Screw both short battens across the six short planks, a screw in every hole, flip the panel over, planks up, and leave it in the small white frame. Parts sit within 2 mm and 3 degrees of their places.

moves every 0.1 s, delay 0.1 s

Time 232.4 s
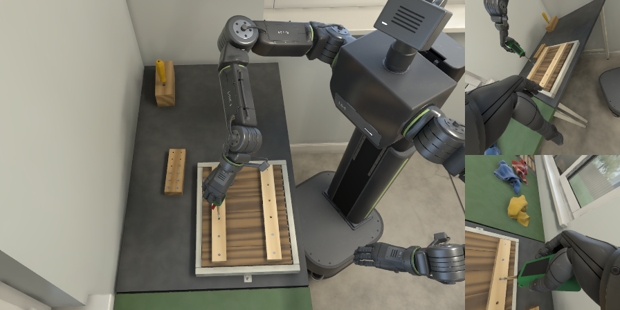C557 R487742372486599508445499417037t507502604i519550607m502553609r487554604l471546593e500678461 L589746327500600500588500453080t513510603i518411604m503410605r489410602l476412586e680709335

hold
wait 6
R500499502
R500500501499500500500
R500501501
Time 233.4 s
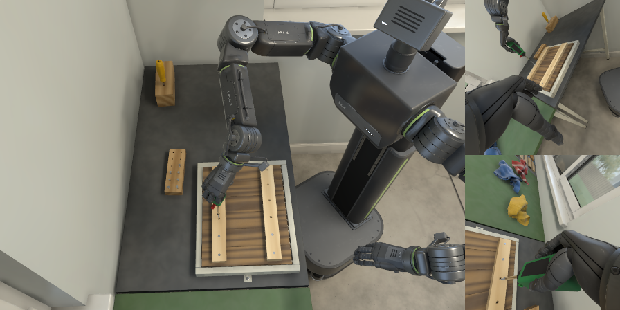C557 R487743372486599508445499417037t507502604i519550607m502553609r487554604l471546593e500678461 L589746327500600500588500453080t513510603i518411604m503410605r489410602l476412586e680709335

R500502501
R500505502
R500509503
R501511503
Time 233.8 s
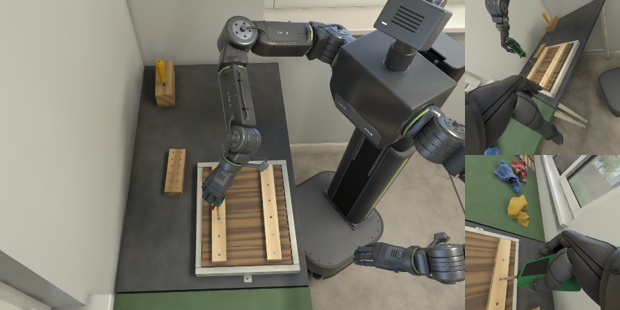C557 R486744372487599507445499417037t507502604i519550607m502553609r487554604l471546593e500679461 L589746327500600500588500453080t513510603i518411604m503410605r489410602l476412586e680709335

R501511503
R501510503
R501508503
R501508503
